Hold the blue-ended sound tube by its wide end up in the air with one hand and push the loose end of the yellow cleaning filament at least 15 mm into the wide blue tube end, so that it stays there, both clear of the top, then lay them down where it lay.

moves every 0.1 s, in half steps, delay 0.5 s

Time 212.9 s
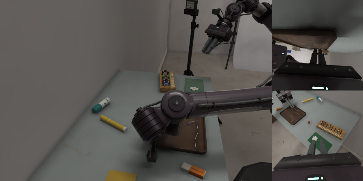C526 R574576501444574464446500584014e668543575 L524608406531553579407500537005e595566377

hold
hold
L504496502
hold
L504496502
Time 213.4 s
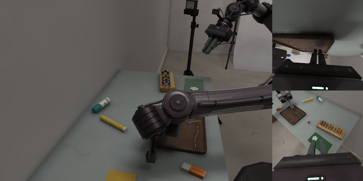C526 R574576501444574464446500584014e668542575 L523610404530559575407500537005e595564376

hold
hold
hold
L504498502500500500525
hold
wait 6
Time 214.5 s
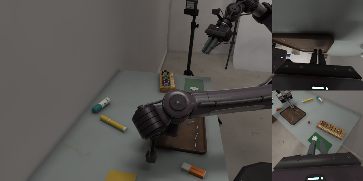C526 R574576501444574464446500584014e668543575 L523610404530559575407500537005e595564376

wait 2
L502498498494488503497
L500500496488478503496
L499500494486472504500
L499504494484470504500
L500504496486476504497
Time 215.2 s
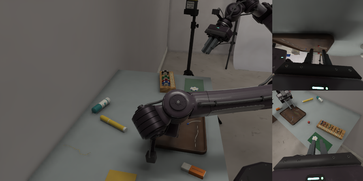C526 R574576501444574464446500584014e668543575 L523610405529559575407500535030e595564376

L502504500492484503500
L502502502496492500497
hold
L502498502498500500497
hold
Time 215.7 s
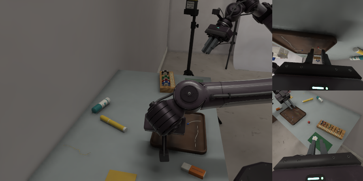C526 R575576501444574464446500584014e668543575 L522611403510568572401500513023e603553366

hold
hold
hold
hold
L500498500
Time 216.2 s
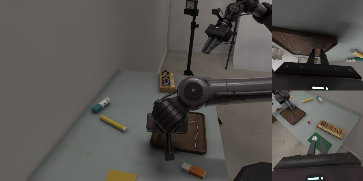C526 R574576501444574464446500584014e668543575 L522612403507570571400500510017e604553364

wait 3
L504502502
L502506504
L502506504
L502502502
hold
hold
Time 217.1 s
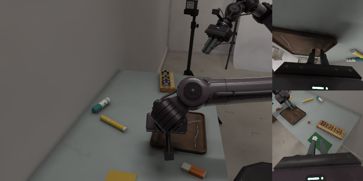C526 R574576501444574464446500584014e668543575 L522612403507570571400500510017e604553365

hold
L504498502500500500497
hold
L502498500
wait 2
L502498502500500502497
hold
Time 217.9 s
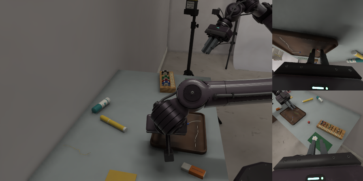C526 R574576501444574464446500584014e668543575 L522613404507570571400500510017e604553365

L504498502500500500497
hold
L502498500500500500497
L502498500
hold
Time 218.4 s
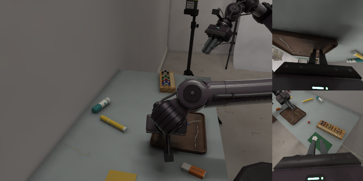C526 R574576501444574464446500584014e668543575 L522613403507570571400500510011e604553364

L504498502500500500508
hold
hold
hold
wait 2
L502496502502508500509
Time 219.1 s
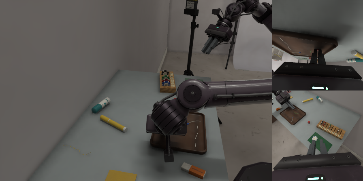C526 R574576501444574464446500584014e668543575 L522613404507570571400500510004e604553364

L502496504504518500500
L503496508504522500500
L501496510504522500500e476524533
L499498508504516500500e485526512
L502500502502510500500e495528489
L506498499502508500500
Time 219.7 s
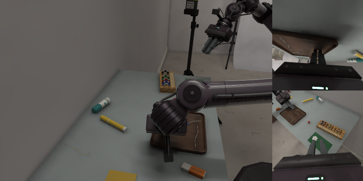C526 R575576501444574464446500584014e668542575 L522613404510569572401500514005e602554368

L508498501502506500500e494524499
L504498503502508500500
L504498503502510500500
L503500506502510500500
L504498503502508502500
